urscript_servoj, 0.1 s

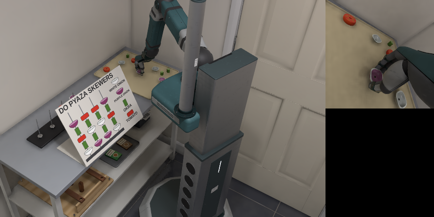R joints 12 65 100 -22 0, 618 -106 21, 0 0 -100, 98 -21 0, 33, tips 15 20 124, 21 69 126, 4 69 125. Torso joints 767. Base. Camera -851 987 1345, 56 -50 -66, -63 -78 5
servoj([0.2152, 1.1327, 1.7384, -0.3755, -0.0003])
rq_move(166)
set_thumb([0.015, 0.020, 0.124])
set_index([0.021, 0.069, 0.126])
set_middle([0.004, 0.069, 0.125])
set_torso([0.767])
set_base([0.000, 0.000, 0.0000])

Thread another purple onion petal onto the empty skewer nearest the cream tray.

servoj([0.2149, 1.1108, 1.7534, -0.3688, -0.0001])
rq_move(208)
set_thumb([0.015, 0.031, 0.122])
set_index([0.021, 0.062, 0.124])
set_middle([0.004, 0.066, 0.125])
set_base([0.000, 0.000, -0.0001])
